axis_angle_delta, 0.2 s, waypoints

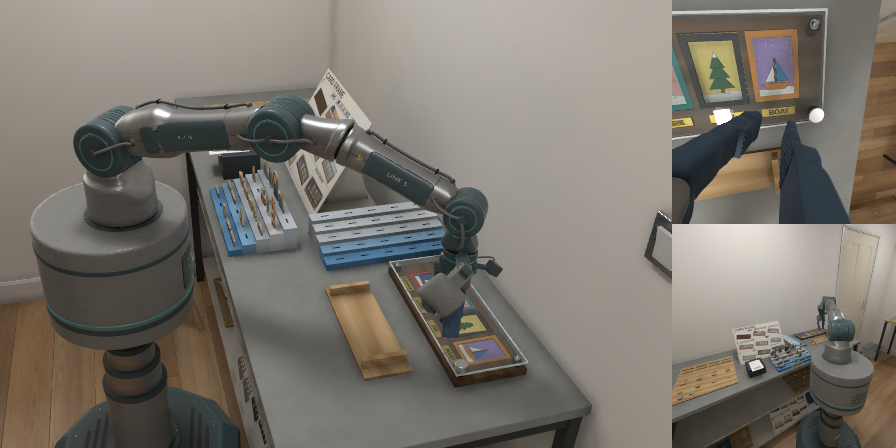R 687 -408 83, -4 -14 -99, -23 -96 14, 29. Base. Camera 289 -1441 974, 14 84 -52, 99 -14 3

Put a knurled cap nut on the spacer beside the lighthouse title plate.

position: -0.1 -0.1 0.0
base: -0.8 5.3 0.0
